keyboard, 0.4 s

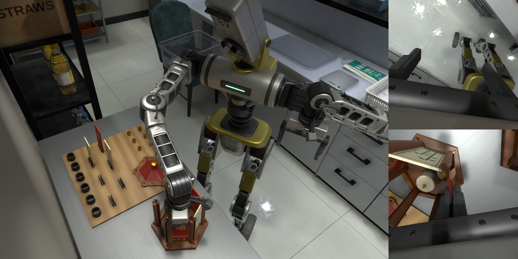R -23 847 456, 0 100 0, 6 0 -100, 3. L 349 656 612, 0 100 0, -88 0 48, 110. Base. Camera 1010, 2 69 72, 100 -3 0

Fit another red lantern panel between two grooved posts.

R> f2 z21
